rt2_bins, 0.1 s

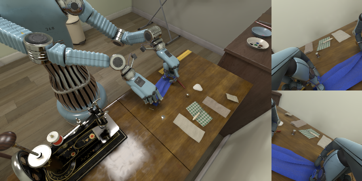R 614 361 21, -9 19 -98, 92 39 0, 9, tips 17 68 125, 16 117 127, 7 69 81, -9 63 72, -21 61 62. L 555 502 26, 8 -19 -98, -92 -39 0, 5, tips 17 -67 126, 16 -107 128, 7 -69 80, -10 -63 70, -21 -61 62. Camera 923 110 592, -54 28 -80, 47 88 0

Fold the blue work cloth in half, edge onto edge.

0 127 128 132 128 128 128 227 128 128 128 129 126 128 128 128 128 128 128 128 128 128 128 128 128 132 128 128 128 220 128 130 128 128 126 128 128 128 128 128 128 128 128 128 128
